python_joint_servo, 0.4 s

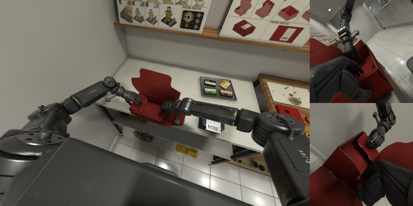R joints 68 19 -105 87 54 -24 1, 483 72 814, 23 6 -97, 16 98 9, 0, tips 15 31 90, 16 42 92, 6 38 50, -9 36 47, -18 35 43. L joints 27 54 -40 79 -65 69 89, 454 264 834, 2 -29 -96, -5 96 -29, 42, tips 13 -14 104, 18 -69 106, 3 -69 105, -10 -67 102, -23 -68 91. Torso joints 760. Base. Head 18 55. Camera 120 24 1420, 54 18 -82, 31 -95 0
right.servo_j([1.187, 0.337, -1.841, 1.522, 0.949, -0.427, 0.023])
right.gripper.move(0.000)
right.move_thumb(0.015, 0.031, 0.090)
right.move_index(0.016, 0.042, 0.092)
right.move_middle(0.006, 0.038, 0.050)
right.move_ring(-0.009, 0.036, 0.047)
right.move_little(-0.018, 0.035, 0.043)
left.servo_j([0.466, 0.938, -0.704, 1.378, -1.128, 1.209, 1.546])
left.gripper.move(0.042)
left.move_thumb(0.013, -0.014, 0.104)
left.move_index(0.018, -0.069, 0.106)
left.move_middle(0.003, -0.069, 0.105)
left.move_ring(-0.010, -0.067, 0.102)
left.move_little(-0.023, -0.068, 0.091)
torso.move(0.760)
base.move(0.000, 0.000, 0.000)
head.move(0.314, 0.960)

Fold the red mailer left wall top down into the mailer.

right.servo_j([1.184, 0.330, -1.850, 1.503, 0.964, -0.417, 0.013])
right.move_thumb(0.020, 0.047, 0.080)
right.move_index(0.018, 0.031, 0.085)
right.move_middle(0.005, 0.038, 0.052)
right.move_ring(-0.009, 0.035, 0.047)
left.servo_j([0.576, 0.941, -0.829, 1.449, -1.377, 1.204, 1.710])
left.gripper.move(0.032)
left.move_thumb(0.012, -0.021, 0.104)
left.move_index(0.018, -0.065, 0.105)
left.move_middle(0.003, -0.064, 0.105)
left.move_ring(-0.010, -0.065, 0.102)
left.move_little(-0.023, -0.064, 0.091)
